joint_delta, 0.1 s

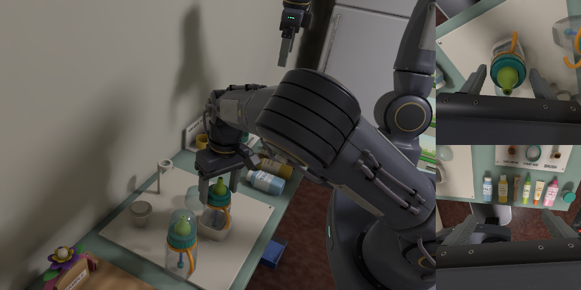R joints -6 2 7 95 -20 88 15, 376 -238 361, 0 0 -100, 0 -100 0, 110. L joints 11 46 42 103 -55 64 -161, 443 83 122, -1 0 -100, 64 76 0, 71. Torso joints 536. Camera 315 700 676, 19 -81 -56, -96 -28 9

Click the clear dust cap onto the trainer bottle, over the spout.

L493485502495514509524497
